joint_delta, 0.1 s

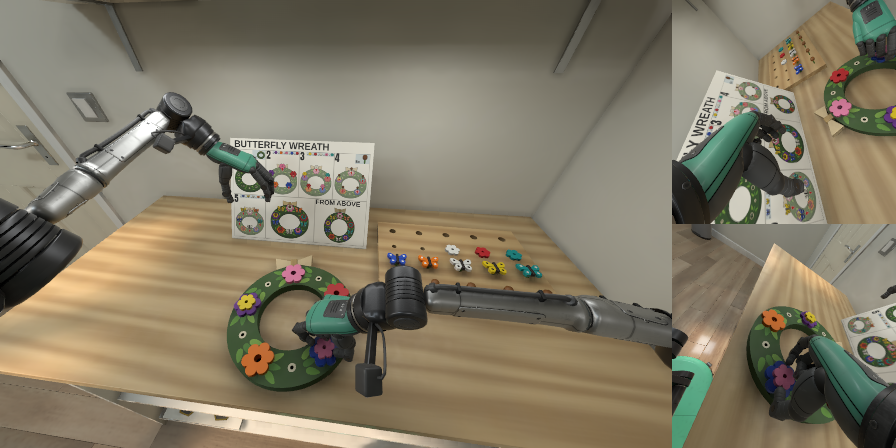R joints 74 43 -90 127 61 -50 17, 326 39 31, -7 5 -100, 32 95 3, 23, tips 17 21 107, 17 73 108, 7 43 69, -10 42 60, -22 41 55. L joints 88 37 -60 50 103 -91 -69, 620 251 178, 0 0 -100, -14 99 0, 78, tips 15 0 124, 21 -93 125, 4 -93 125, -12 -93 122, -27 -91 108. Torso joints 238. Base. Head 3 32. Camera 148 5 481, 78 4 -63, 5 -100 -1

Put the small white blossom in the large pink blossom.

R516511515507532490489502t499499500i500501500m500501504r500500501l501498503 L500500500500500500500501t500500500i500500500m500500500r500500500l499497498 B500500500
